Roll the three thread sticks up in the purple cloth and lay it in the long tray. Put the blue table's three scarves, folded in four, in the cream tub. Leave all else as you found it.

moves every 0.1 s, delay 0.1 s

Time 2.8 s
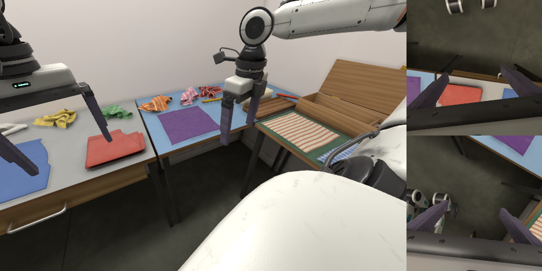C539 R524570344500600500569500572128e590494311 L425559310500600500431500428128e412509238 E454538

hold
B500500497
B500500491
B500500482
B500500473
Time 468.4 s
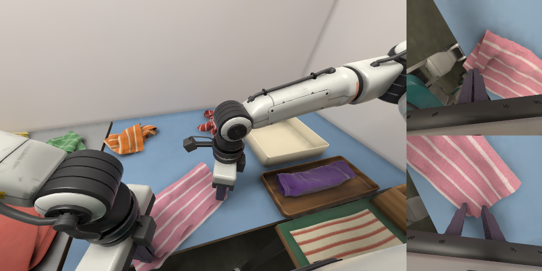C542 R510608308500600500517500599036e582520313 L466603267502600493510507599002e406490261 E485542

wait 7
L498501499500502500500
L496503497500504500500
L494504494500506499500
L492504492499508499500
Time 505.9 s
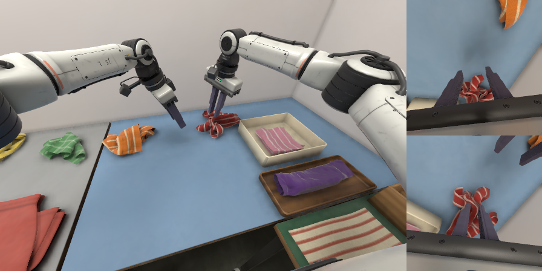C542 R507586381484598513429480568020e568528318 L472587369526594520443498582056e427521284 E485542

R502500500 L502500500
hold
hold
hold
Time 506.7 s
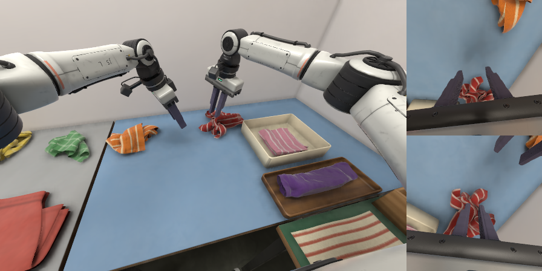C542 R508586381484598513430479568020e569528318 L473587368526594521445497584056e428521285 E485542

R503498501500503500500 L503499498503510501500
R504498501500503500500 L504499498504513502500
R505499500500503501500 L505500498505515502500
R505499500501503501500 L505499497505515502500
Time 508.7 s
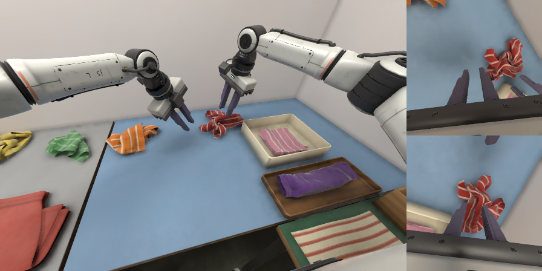C542 R519583382484597518450476583038e580528315 L483587362534589530550456575026e416521282 E485542

R505500500500502501500 L505502497510512502500
R506500500500503501500 L505501497510512502500
R505499500500503501500 L505501498509512503500
R505499500500502501500 L505502497509513503500
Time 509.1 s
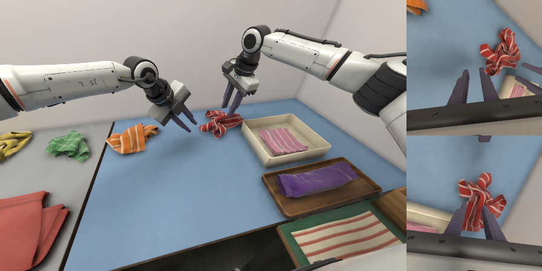C542 R521583382483597519454475585038e582528315 L485587361537586535563449559026e413521281 E485542

R506499500500502501500 L505502497509513502500
R505500500500503501500 L505501498509512502500
R505500500500503501500 L506501497510512503500
R506499500500502501500 L506501497510512503500
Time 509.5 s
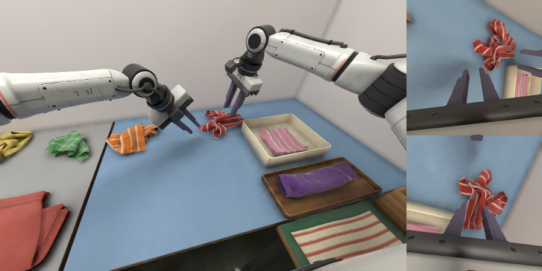C542 R523583382482596520457474587038e584528314 L488588360540582540575445538026e409522279 E485542

R506499500500502501500 L506501497509512502500
R505500500499503501500 L506502497509513502500
R505500500499503501500 L505502497510512503500
R505500500500502501500 L506503498511511503500
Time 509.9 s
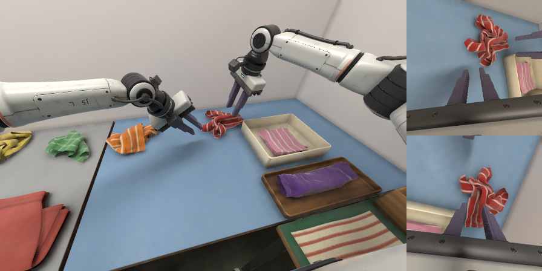C542 R526582382481596520462474589038e587529313 L491589359546577545583445511026e406524278 E485542

R505500500500502501500 L507504500511510503500
R504500500500503501500 L507506502511509504500
R503500500e504497498 L507506502512509504500e501499500
R504500500500502500500 L507506501513509503500
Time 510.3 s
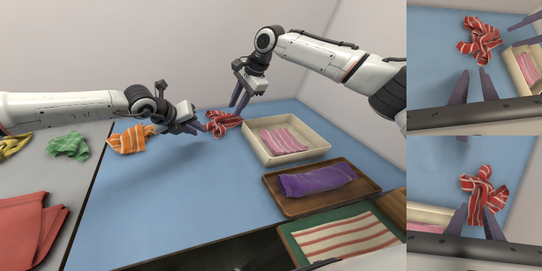C542 R528582382481596521465474590038e589529312 L494591359548571551586450489026e405525278 E485542

R504499500500503501500 L507506502513509503500
R504500500500503501500 L507506502513509504500
R504500501500502501500 L508506501513509504500
R503500501500502500500 L508507501512508504500
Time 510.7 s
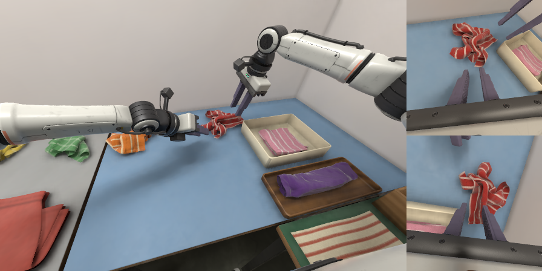C542 R530582383480596521469473591038e590529311 L497594360552563557585459467026e405528278 E485542

R503500500500503500500 L508506501512508504500
R504500500500503501500 L508505501513509503500
R505500500500502501500 L507506501513509503500
R504500500500502501500 L507506501513509504500
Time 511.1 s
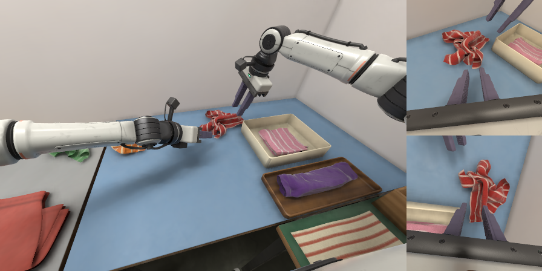C542 R531582383480595522473473592038e591529311 L500596360556556561582471451026e404534278 E485542

R503500500500502501500 L508505501513509504500
R503500500500502500500 L508506501512509503500
R504500500500503500500 L507506501512508503500
R504500501 L507505501512507503500
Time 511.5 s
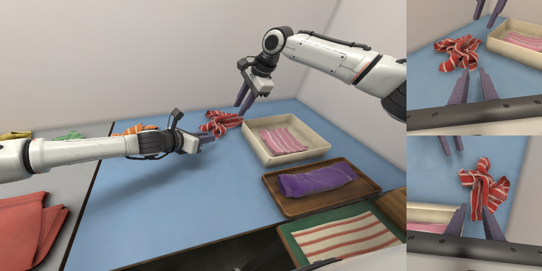C542 R533582383480595523477473593038e593529310 L504599361562546563575488435026e403545277 E485542

R503500501500502501500 L506505500510507503500e499522496
R502500500 L504504500507505502500e500517497
R502500500 L503502501505503501500e501512498
hold
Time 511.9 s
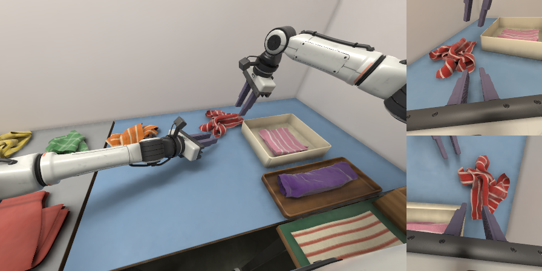C542 R534582383480595523479472594038e594529309 L506601361566541563570499428026e403553276 E485542

hold
L500500500500500500500
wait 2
L502501502
L504503504e506506502
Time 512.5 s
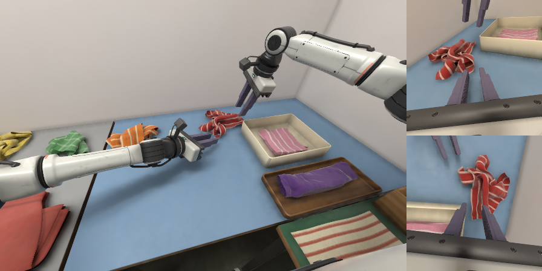C542 R534582383480595523479472594038e594529309 L507601361566541563569500428026e403553276 E485542

L507505506e508508502
L509506508e512509504
L511506510e514507505
L513506511e517506506
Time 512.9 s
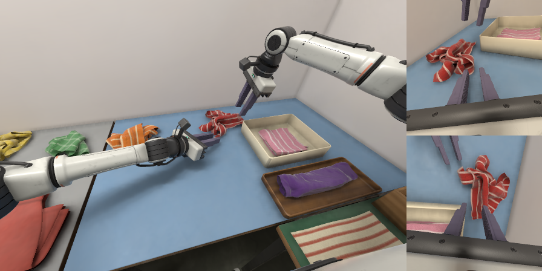C542 R534582383480595523479472594038e594529309 L509603364566541563569500428026e407556277 E485542

L512505511
L511503510
L508502507
L506501505
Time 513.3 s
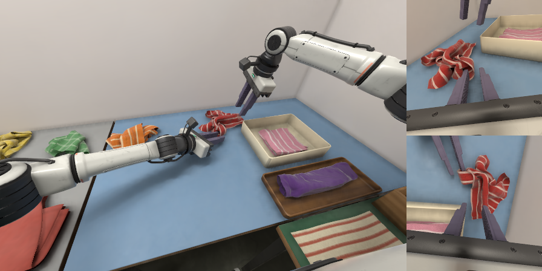C542 R534582383480595523479472594038e594529309 L515605368566541563569500428026e414557280 E485542

hold
hold
hold
L500501500500500500474
hold
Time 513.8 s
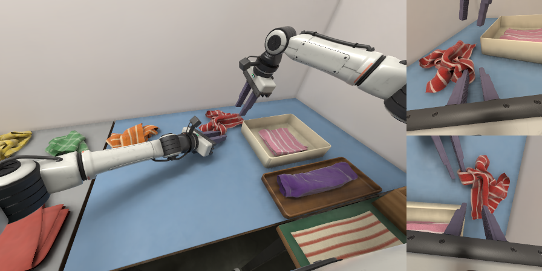C542 R534582383480595523478472594038e594529309 L516605370566541563569500428026e416557281 E485542

hold
hold
hold
hold
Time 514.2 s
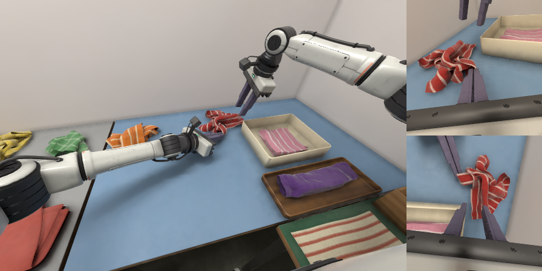C542 R534582383480595523479472594038e594529309 L516605370566541563569500428002e416557281 E485542

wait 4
R499500498 L496497497499500502500
R497500497499500500500 L491494493498500503500
R495500496499499499500 L485491489496501504500
R494501494499498499500 L481489486495501505500
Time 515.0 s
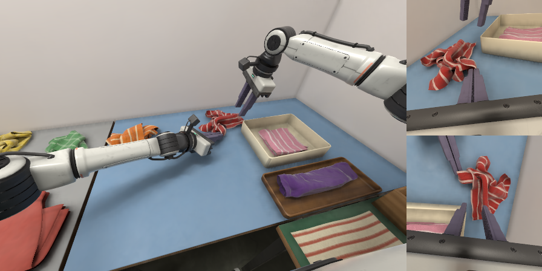C542 R533582382480595522478473594038e593529310 L512603367565545562569500428002e412551281 E485542

R493501492498498499500 L477488482494501507500
R490502490498497499500e497500501 L474489479492501509500e490438497
R488502490498496499500e495497502 L470493477491502510500e497429494
R488502490498496499500 L468497476491503510500e499439490
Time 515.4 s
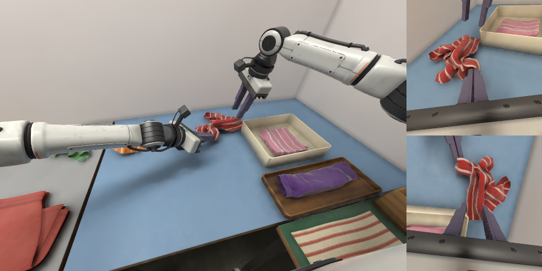C542 R529583378481596520474476593038e593529310 L503598359560557556568501427002e407534280 E485542

R487502490499496498500 L467499476491502510500e491463487
R486503489499495498500 L468499476491502510500e482483486
R486502490498495499500 L470499474491504510500
R487502490498496499500 L470498474491504510500
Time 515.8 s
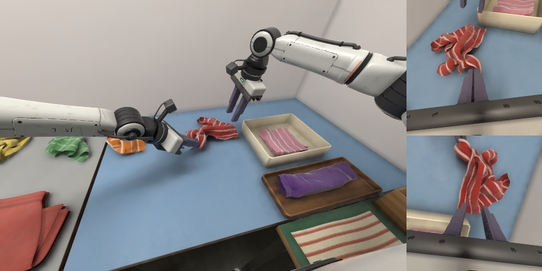C542 R523584373482597516466479592038e589528312 L486598347551574544565501424002e400517273 E485542

R487503489498496499500 L470499475492503510500
R487503489498496499500 L470500476492503511500
R487502489498496499500 L471500477493503511500
R488502488498496499500 L472501478493503511500
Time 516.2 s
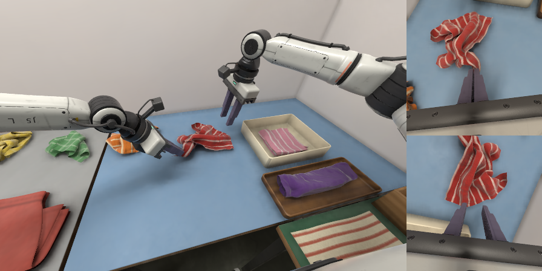C542 R517585368483598512460482590038e586528313 L473598336540586533561502421002e394513267 E485542

R487502488498495499500 L472502478493503512500
R487503488498495499500 L472502479494503512500
R488503488498496499500 L472502479494503512500e499487492
R488502488498496499500 L473501478494503512500e500487493
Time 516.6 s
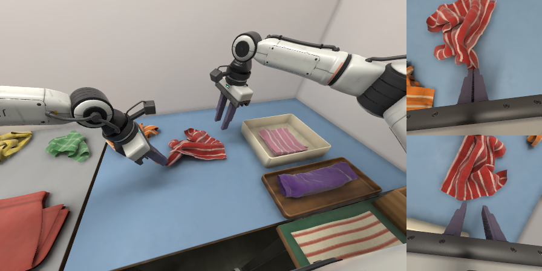C542 R512586363484598508454486587038e583528314 L461598326525594523557504418002e392508263 E485542

R489502490498496499500 L476500480494503510500e500490494
R491502491498497499500 L478501484495503509500
R493502493498498500500 L483501488496502507500
R495501495 L489500491497501505500
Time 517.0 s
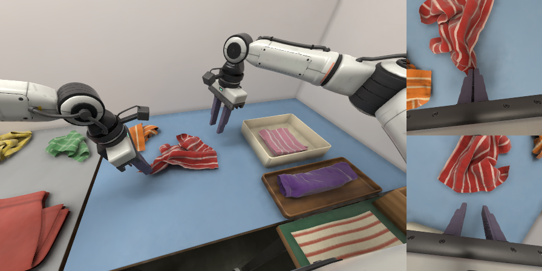C542 R507587359485599504449489585038e580528315 L451598318513598515553506415002e392504261 E485542

R497500498 L495500495
hold
hold
L500500501
hold
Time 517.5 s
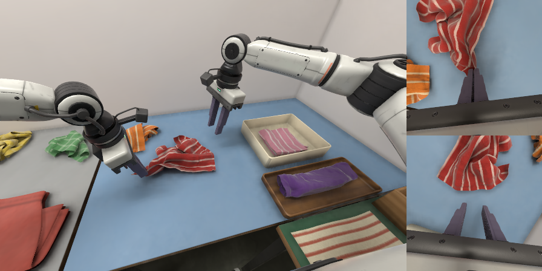C542 R506587358485599504449489585038e580529315 L450598317511599513552505415002e392504260 E485542

R500500499500500500495
R500502495499501499500
R499504490499504499500
R498506484499506499500
R498508478498508498500e505499498
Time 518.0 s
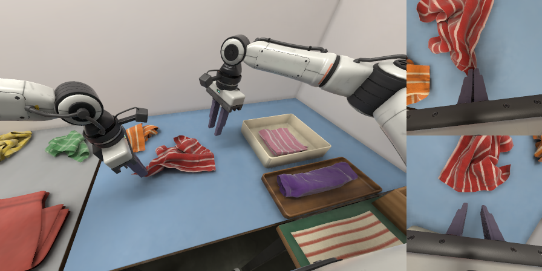C542 R506588355486599503453490588033e581529315 L450598317511598513553505415002e392504260 E485542

R497510473497510497500e502498499
R496510469497512497500e502498499
R496511468497512497500
R497512469497512497500
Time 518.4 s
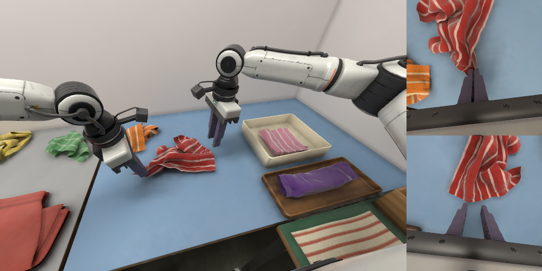C542 R505592344490599502465494594033e582528315 L450598317511598513553505415002e392504260 E485542

R496516470497512498500
R496519472497512498500
R497522478497509498500
R497522485498506499500
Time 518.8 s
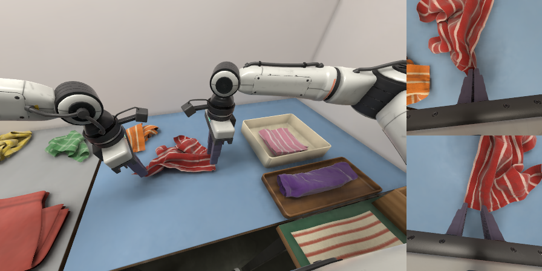C542 R503600330494600500485499599033e581531315 L450598317511598513553505415002e392504260 E485542

R498518492499504499500
R499513497
R500507499
hold
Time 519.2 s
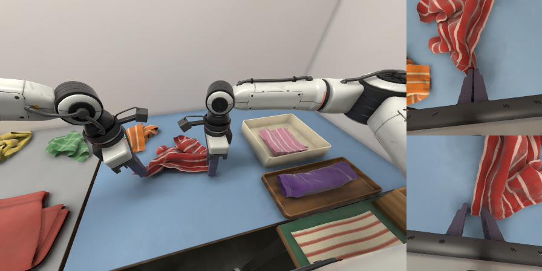C542 R503607327495600499490501599033e580534316 L450598317511598513553505415002e392504260 E485542

R500500501
hold
R500500500
R500501500
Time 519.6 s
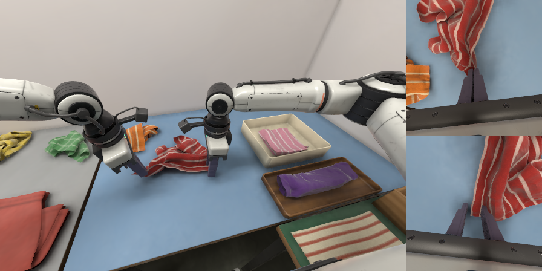C542 R503608327495600499489501599033e580534316 L450598317511598513553505415002e392504260 E485542

R500502500
R500503500
R500503500
hold
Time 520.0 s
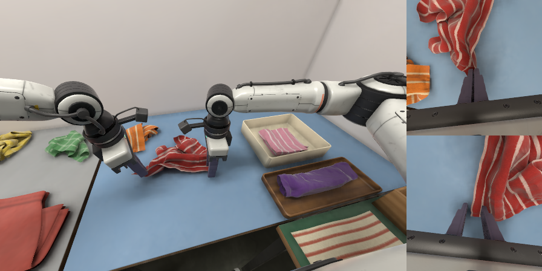C542 R503608327495600499490501599033e580534316 L450598317511598513553506415002e392504260 E485542

hold
R500502500499500500497
hold
hold
hold
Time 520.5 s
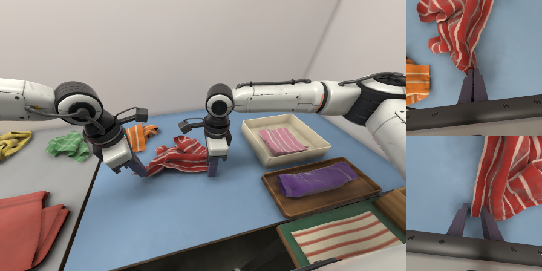C542 R503608327495600499490501599030e580534316 L450598317511598513553505415002e392504260 E485542

R500502499500500500497
hold
R500502499499500500497
hold
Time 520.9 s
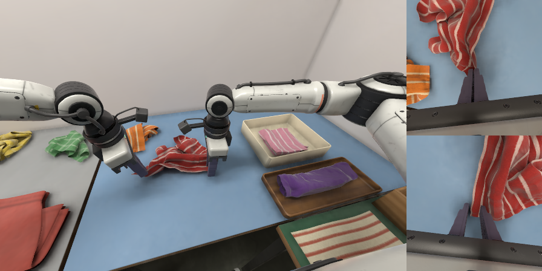C542 R502608327495600499490500599024e580534316 L450598317511598513553505415002e392504260 E485542

R500503499499500500497
hold
R501503499499500500497
hold
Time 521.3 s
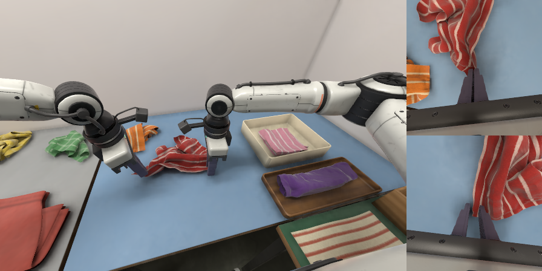C542 R502608327495600499490501599019e579534316 L450598317511598513553505415002e392504260 E485542

R501503498499500500497
hold
R500503499500500500497
hold
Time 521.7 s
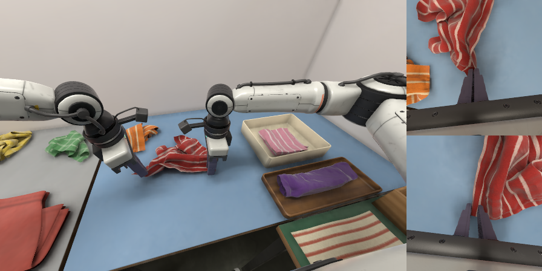C542 R502608327495600499490500599013e580535316 L450598317511598513553505415002e392504260 E485542

R500503499499500500497
hold
R501503499499500500497
hold
